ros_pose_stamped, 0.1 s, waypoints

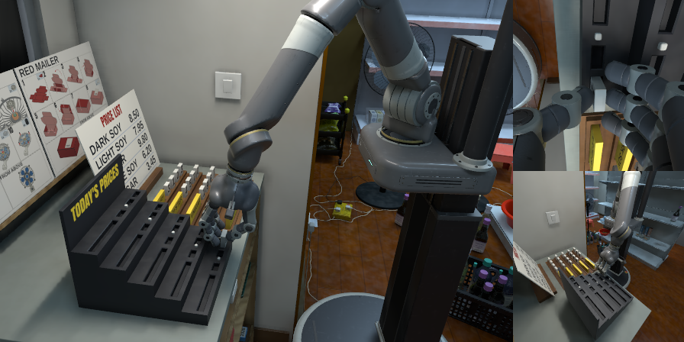R 537 228 922, 18 -13 -98, 97 -12 19, 10, tips 0 -17 175, 30 15 177, 0 16 178, -30 15 177. Base. Camera 478 1088 1541, -1 -89 -46, -100 -1 4
pose: {position: {x: 0.5369, y: 0.2280, z: 0.9220}, orientation: {x: 0.747, y: 0.656, z: 0.026, w: 0.107}}
gripper: {position: 0.0102}
thumb: {thumb_x: 0.0000, thumb_y: -0.0170, thumb_z: 0.1754}
index: {index_x: 0.0303, index_y: 0.0151, index_z: 0.1772}
middle: {middle_x: 0.0000, middle_y: 0.0165, middle_z: 0.1780}
ring: {ring_x: -0.0303, ring_y: 0.0151, ring_z: 0.1772}
base: {forward: 0.0000, left: 0.0000, turn_left: 0.000}

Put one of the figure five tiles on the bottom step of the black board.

pose: {position: {x: 0.5369, y: 0.2200, z: 0.9140}, orientation: {x: 0.751, y: 0.653, z: 0.063, w: 0.077}}
gripper: {position: 0.0067}
thumb: {thumb_x: 0.0000, thumb_y: -0.0151, thumb_z: 0.1745}
index: {index_x: 0.0303, index_y: 0.0148, index_z: 0.1771}
middle: {middle_x: 0.0000, middle_y: 0.0148, middle_z: 0.1771}
ring: {ring_x: -0.0303, ring_y: 0.0148, ring_z: 0.1771}
base: {forward: 0.0003, left: 0.0000, turn_left: 0.000}
